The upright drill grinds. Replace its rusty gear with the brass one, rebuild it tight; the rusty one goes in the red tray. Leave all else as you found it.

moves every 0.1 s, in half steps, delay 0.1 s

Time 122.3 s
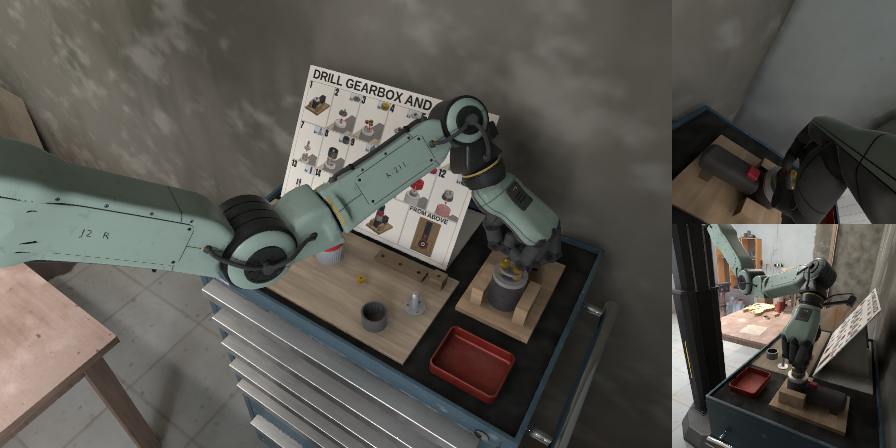C542 R568650387502600499577498436000t522542628i524569631m508554576r486550568e467611362

R500472500502506501500
R491476488502512504500t501505498i501494497r500501499
R477490465501520503500t501503499i501496498
R462506442500524500500t500503499m500500501r500500501
R450518423500528500500
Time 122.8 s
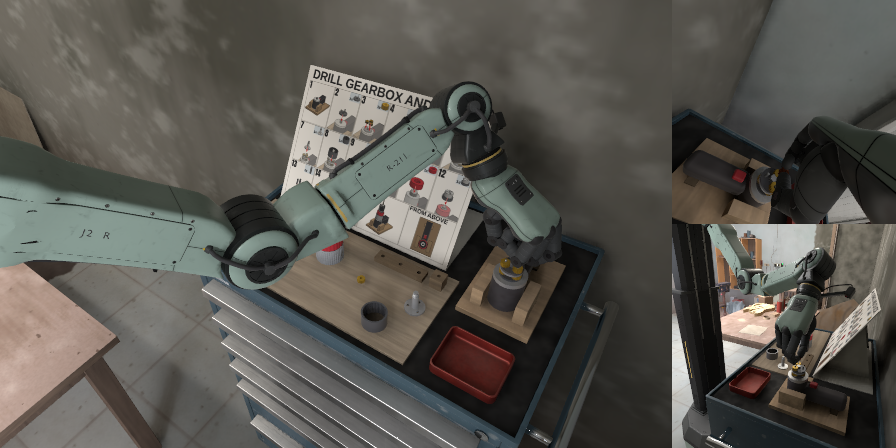C542 R563647381501600500567499426000t523542628i524569631m508554576r486551567e466613360

R444524415497532501500t500504498i501496498r500500501
R442526414497532501500t500505498
R446534419497532501500i501495497m500500499r500501499
R451546426497534501500t501506497i501494497
R463556445497534501500
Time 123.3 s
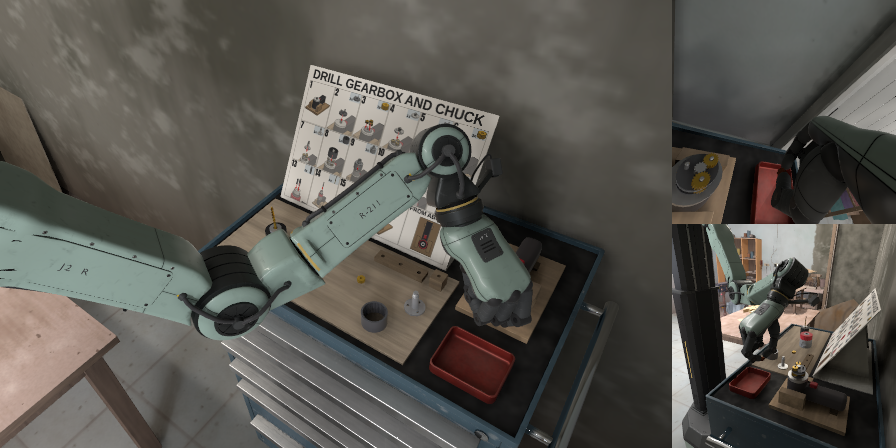C542 R548655358502600499542498409000t523543628i525569631m508554576r486552568e456625350

R479562469497528501500t501507497i501493497
R492556486499520502500t500506498i501494497
R498538496499512502500t499504499i500496498
R500520500499506502500t500504498i501495497
Ri501496498
